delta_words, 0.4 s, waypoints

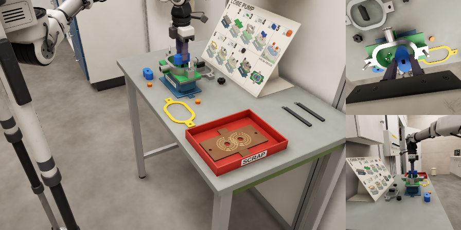R 20 488 1067, 0 100 0, 43 0 -90, 33. Camera 633, -2 58 81, 100 3 0

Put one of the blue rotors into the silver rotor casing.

R down 14 close 32
